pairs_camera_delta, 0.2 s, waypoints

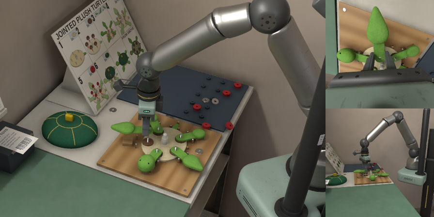R -50 59 1629, -6 79 61, 2 -61 79, 27. Base. Camera 1104, 6 -79 -61

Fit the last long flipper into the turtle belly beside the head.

position x=-1 y=+10 z=+8 rotation rx=+0.0 ry=+0.1 rz=+0.1 grip=-27 | base forward=+0 left=+0 turn_left=+0.0
